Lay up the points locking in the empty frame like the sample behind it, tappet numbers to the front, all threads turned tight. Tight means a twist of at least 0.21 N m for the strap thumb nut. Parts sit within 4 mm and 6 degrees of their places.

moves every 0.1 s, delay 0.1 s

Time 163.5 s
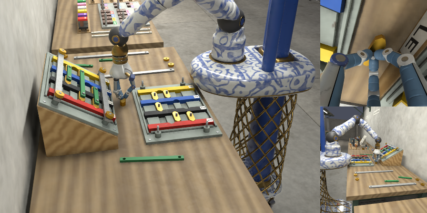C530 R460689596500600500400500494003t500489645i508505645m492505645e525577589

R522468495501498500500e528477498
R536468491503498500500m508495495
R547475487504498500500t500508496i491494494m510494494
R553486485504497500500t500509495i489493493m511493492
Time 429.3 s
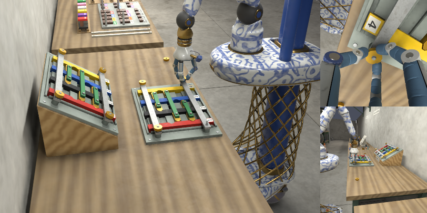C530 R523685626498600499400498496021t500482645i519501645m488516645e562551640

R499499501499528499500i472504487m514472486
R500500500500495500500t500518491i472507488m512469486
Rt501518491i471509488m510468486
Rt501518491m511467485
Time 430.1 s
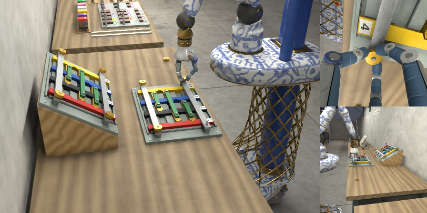C530 R523685625498600499400499508021t500482645i517502645m487516646e562551639

R500500502500494500500t500499500i501500500m500501500
R500499501500489500500t500499500i501501500m499500500
R500498501500483500500t500498500i500502500m498500500
R500496501500479500500t500498500i500502500m498500500
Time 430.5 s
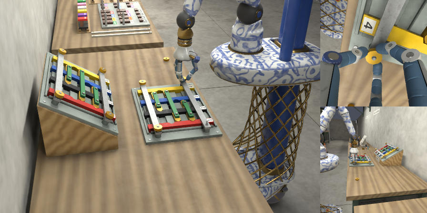C530 R523685626498600499400498495026t500480646i520502645m486517646e562551640

R500493501500478501500t500494500i504505500m495501500
R500491500500477501500t500494500i505508500m493499500
R500490500501476500500t500495501i504509501m493498501
R499490500501476500500i501506501m495498501
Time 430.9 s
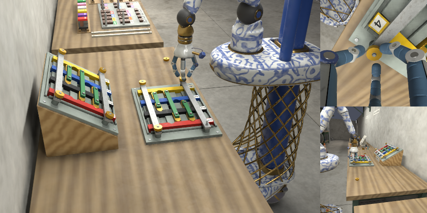C530 R523681626498600499410498457037t500474646i524510646m479516646e563549645

R500490500500477500500i500503501m497498501
R500492500500479500500
R500494500500482500500i500501500m499499500
R500497500500490500500
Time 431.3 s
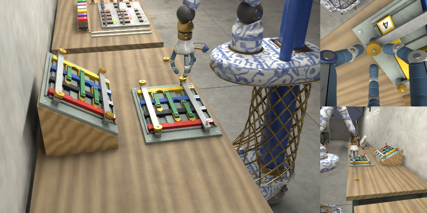C530 R523678626499600499427498431039t500472647i524513647m476514647e565548648

hold
hold
hold
R499500505500499500500t500499500i501501500m499501500
R497501511500496500500
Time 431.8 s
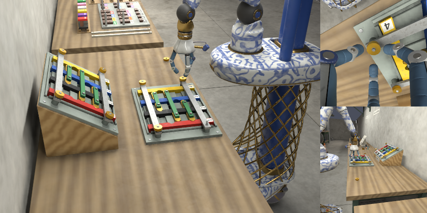C530 R523677626499600499429498429039t500472647i524514646m476514647e565548648

R494502526500491500500
R491504541500485500500t500499500
R489505552501481500500
R487506558501480501500
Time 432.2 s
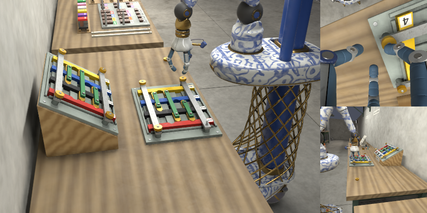C530 R520679639499600498442498418042t500471647i525514647m475515647e562548656

R487506560501479501500
R487506561501478500500
R487507561501478500500
R487506560501478500500
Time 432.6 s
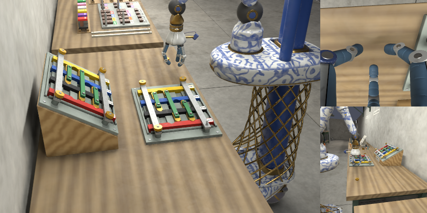C530 R515681662499600499467499406042t500471647i525514647m475515647e558549665

R487506560501479500500
R487506559501479500500
R488506555501480501500
R490505548501483501500
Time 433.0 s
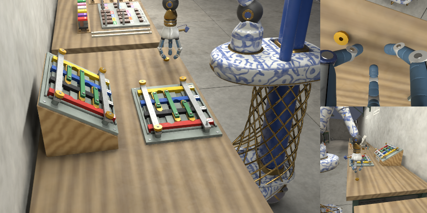C530 R509684691500600499502499400042t500471647i525514647m475515647e553554684

R493502532501489500500
R496501516501494500500
R498500505
hold
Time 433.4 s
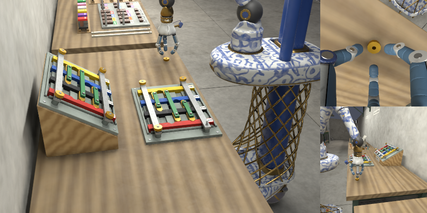C530 R507686703500600499517499402042t500471647i525514647m475515647e552556690

R500500500
hold
R500501500
R500505498
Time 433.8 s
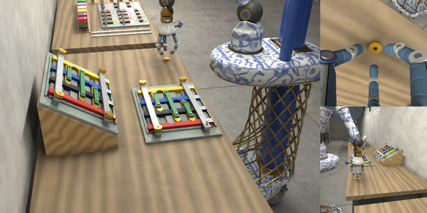C530 R507686703500600500517500401042t500471647i525514647m475515647e552557690

R500509497
R500511497
R500512498500499500500
R500512499
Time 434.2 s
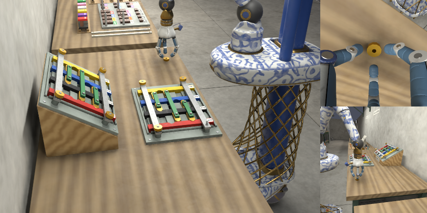C530 R507690702500600500518500402042t500471647i525514647m475515647e549559691

R500511499
R500510499
R499508500
hold
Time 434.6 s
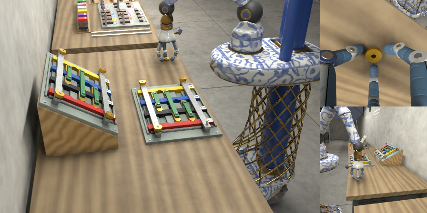C530 R507694701500600500518500402042t500471647i525514647m475515647e547561691

hold
Rt500503500i498499500m503498500
Rt500505500i496498500m505497500
Rt500505500i496498500
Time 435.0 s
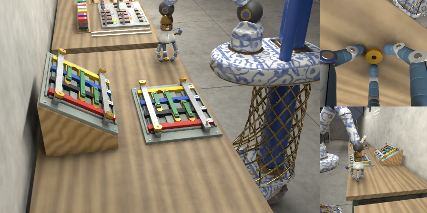C530 R507695702500600500518500402037t500474647i524514647m477513647e546562692

Rt500505500i496498500m505497500
Rt500505500i496498500m505497500
Rt500505500i496498500m505497500
Rt500505500i496497500m505497500
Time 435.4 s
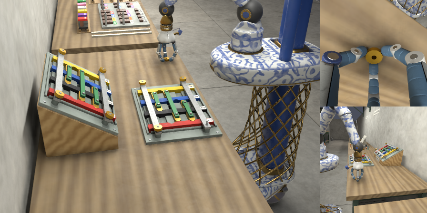C530 R507695702500600500518500402026t500479647i519511647m482511647e546562691

Rt500503499i497498499m504497498
Rt500509495i489494494m512493493
Rt500514492i482489489m519489488
Rt500516491i480488488m520488487
Rt500511495i487492493m514491492
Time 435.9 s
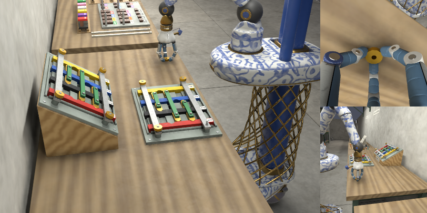C530 R507695702500600500518500402023t500481646i518510646m484510646e546562692

Rm513491493
hold
hold
R500496500
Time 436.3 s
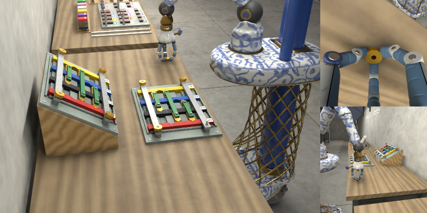C530 R507695702500600500518500402023t500480646i518510646m484509646e546562692

R501490498
R503478492500498500500
R504466484500494500500
R507461470500490500500t500512495i486492493m514491492
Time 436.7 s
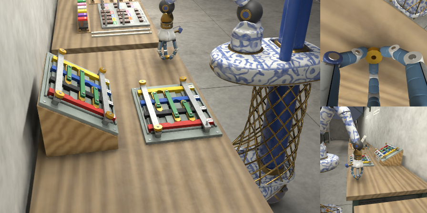C530 R507688699500600500520500402023t500480646i518510646m484509646e552556688

R509462458500486500500t500514494i484491492m516490491
R511473450500483500500t500516493i482489491m518488490
R512485447500482499500i482489490m519488489
R512495446500482499500
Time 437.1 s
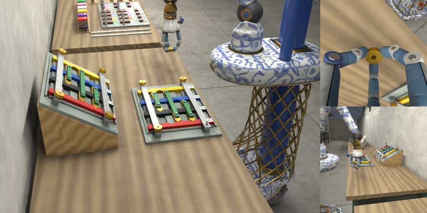C530 R511675681499600500541501409023t500481646i517510646m484509646e563548677

R511499446500481500500t500516492
R511500446499481500500
R512500446499482499500
R512500446499482499500
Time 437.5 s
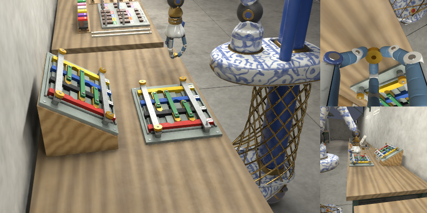C530 R516674657500600501564501423022t500481646i517510646m484509646e564546669

R511500446499482500500
R511500446499482500500
R511500446499482500500
R512500447499482500500
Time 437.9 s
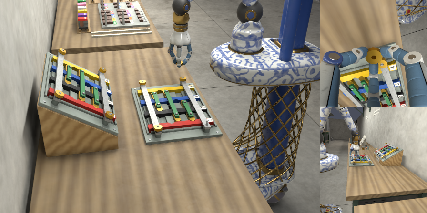C530 R521674634500600501583501444022t500481646i517510646m484509646e562547662

R511500447499482500500
R512500446500482500500
R512499446500482500500
R512499447499482499500t500511495i488491493m512490493e489510476
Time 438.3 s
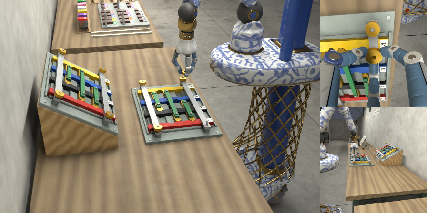C530 R526674610500600501595501468022t500481646i517510646m484509646e557551652

R511499447499482499500t500512495i487491493m513490493
R511500446499482500500
R511500447499482500500t500512495i488492494m513491493
R511499447499482500500t500513494i487491493m514490492
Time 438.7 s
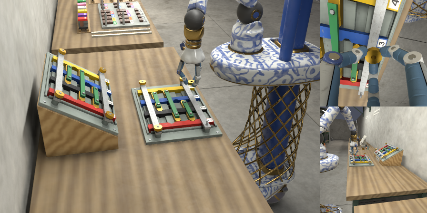C530 R530674587500600501600500495023t500480646i518510646m484509646e551557641

R511499447499482500500t500514494i485490492m516489491
R512499447499482500500t500516492i483489490m518488489
R511499447499482500500t500517492i482488490
R511499447499482500500
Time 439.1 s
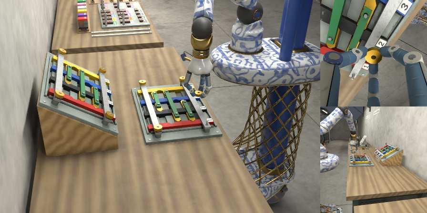C530 R535674564500600501597499523023t500480646i517510646m484509646e547566627

R511501448499482500500
R510504453499484501500
R508508461499487501500
R506508474499492500500
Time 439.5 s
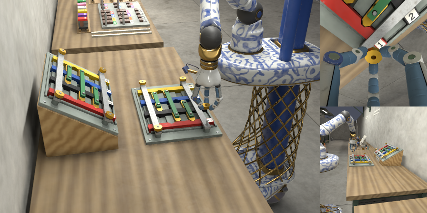C530 R539675542500600501588500547022t500480646i517510646m484509646e547578613

R502507487499496500500
R500503496t500514493i486490492m515489491
Rt500512495i489491494m512491493
R500499500499500500500
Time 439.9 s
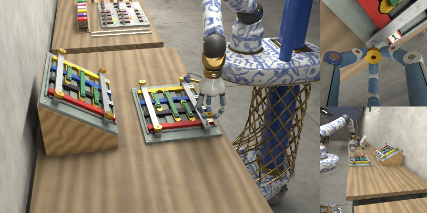C530 R540678537500600501586500552023t500480646i517510646m484509646e548581610

hold
R500500501
R499502501
R498504501
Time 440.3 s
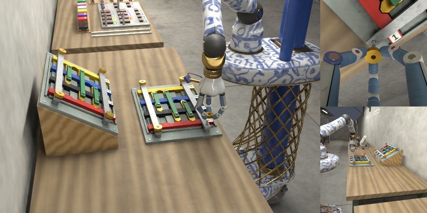C530 R540678537500600500585500552023t500480647i518510646m484509646e547581611

R497504501
R497504502
R498505502
R498505501
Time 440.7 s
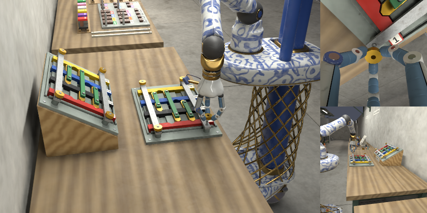C530 R539680537500600500586500552023t500480647i518510646m484509646e547582611

R499505500
R499505500
R500505500
R500505500
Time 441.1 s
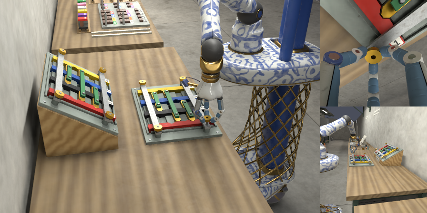C530 R539682537500600500585500552023t500480647i518510646m484509646e546584610

R500505500
R499505501
R499505500
hold
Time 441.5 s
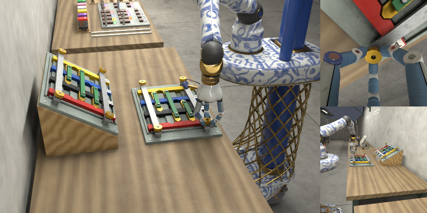C530 R539685537500600500585500552023t500480646i518510646m484509646e546585609

R500500500t500514494i487490493m515490492
Rt500515492i485488491m516488490
hold
Rt500515493
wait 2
R499500500500504500500m515489491
R499500500500525500500t500512495i489491494m512491494
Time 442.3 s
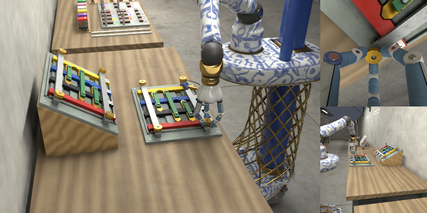C530 R539685537500600500586500551023t500481646i518510646m484509646e546585609

R500500500500547500500t500513494i488490493m513490492
R500500500501558500500t500514493i485489491m515489491
R500500500501560500500t500516493i483489491m517488490
R501500500500560500500t500517492i482489490m517487489
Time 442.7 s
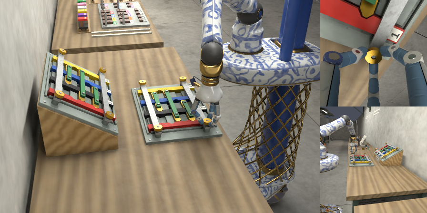C530 R539685537500600500599500485023t500480646i518509646m484509646e551582607

R501500501500560500500
R501501501500560500500
R502501500500559500500
R502501500501559499500
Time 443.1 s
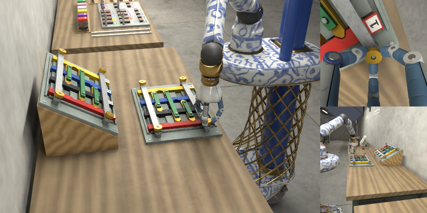C530 R538685537499600500550500413022t500480646i517510646m484509646e558579605

R502501500500560499500
R503501500500560500500
R503501500500559500500
R503501500500559499500i485488491m519488489
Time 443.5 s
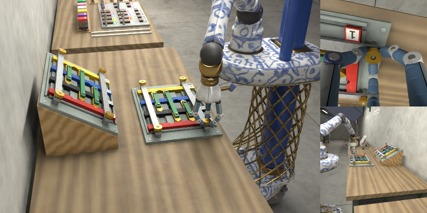C530 R538685538499600500463500407022t500480646i516510646m483509646e564578602

R503501500500560499500
R504502499501560499500
R504502499501559500500
R504502499500559500500
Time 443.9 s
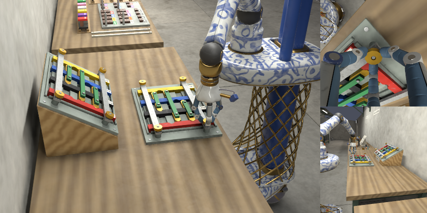C530 R538685538499600501404500471022t500481646i516511646m483509646e570578599

R504502499500560500500i485486491
R504502499500560499500
R504503498500559499500t500512494i488489493m514489492
R503503498501559500500t500504499i495496498m505496498
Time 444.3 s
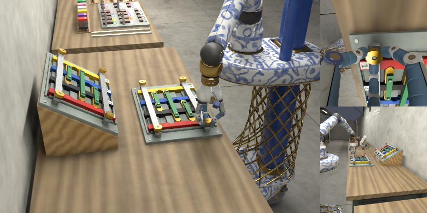C530 R538685538499600500412499547022t500482646i517511646m484510646e575579597

R503503498501556500500t500499500i499500500m499500500
R503503498500535500500t500498500i499501500m498500500
R502503499500512499500t500497500i500500499m498499500
Rt500497500i500500499m498501500
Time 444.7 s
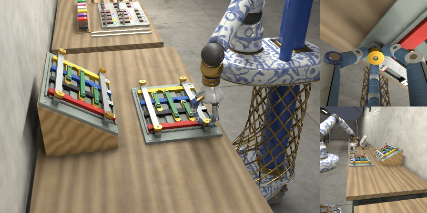C530 R539685537499600500468500595027t500480646i521513647m482511647e580581594

Rt500494500i503502499m494503500
R501500501500500500500t500494501i504502500
R501500501i504502500
Ri502501500
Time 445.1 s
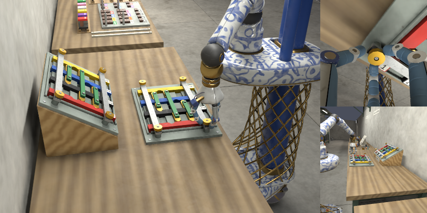C530 R539685537500600500468500595036t500475646i523514646m478513647e580581594

R500500500500486500500t500499500i500499500
R500499500500462500500t500499500i499499500m499500500
R499499501499446500500
R499499501499441500500
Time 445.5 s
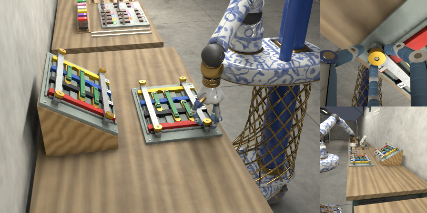C530 R539685537500600500436499577040t500472647i525514646m476514647e577580596

R499498500499441500500
R499498500499441500500
R499499501500440500500
R500499501500440500500
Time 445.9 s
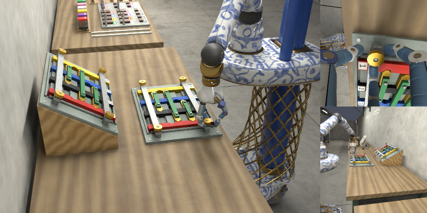C530 R539685538500600500400500499040t500472647i524514646m476514647e570578599

R500499500499441500500
R499499500499441500500
R499499500500440500500
R499500500500440500500
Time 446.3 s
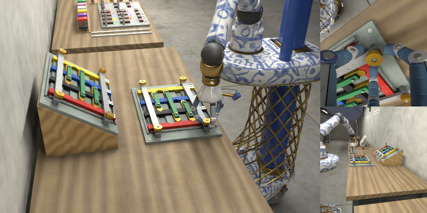C530 R539685538500600500439500421040t500472647i524514646m476514647e564578602

R500500501499441500500
R500500501499441500500
R500499500500441500500
R500500500500441500500
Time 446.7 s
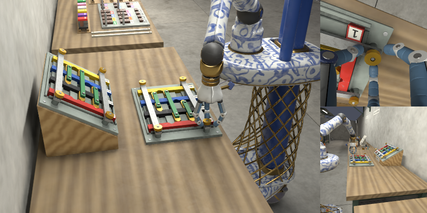C530 R539685538500600500523500403040t500472647i524514646m476514647e557579605

R499500500500440500500
R499500500500440500500
R500500500500441500500
R500500501499441500500
